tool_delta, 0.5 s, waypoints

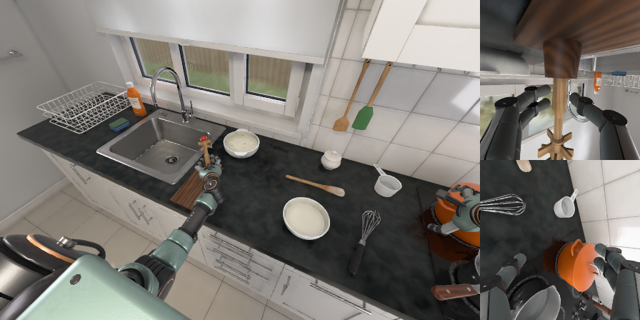R 585 493 309, 37 74 57, 54 -66 51, 105, tips 0 -62 146, 12 61 146, -12 61 146. L -146 618 644, -24 24 94, -97 0 -25, 28, tips 0 23 145, 12 -22 147, -12 -22 147. Base. Head 26 44. Camera 712, 0 69 72, 100 0 0

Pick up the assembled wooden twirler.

R499500498500500500499t500499500i500499500m500499500 L499499507500500500474t500466484i500527489m500527489 B500500500
